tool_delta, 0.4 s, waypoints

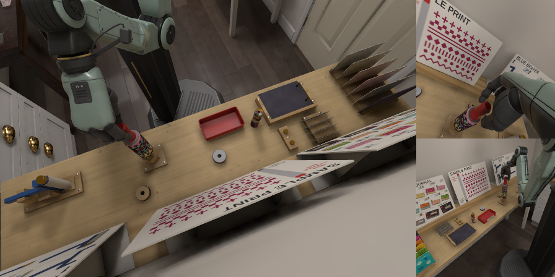R -237 466 210, 0 100 0, 9 0 -100, 13, tips 6 32 149, 34 76 151, 8 53 85, -13 49 76. Base. Camera 740, -4 93 36, 100 4 0

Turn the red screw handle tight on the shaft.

R500500500500500500487t502516499i499485497m500500500r500500500
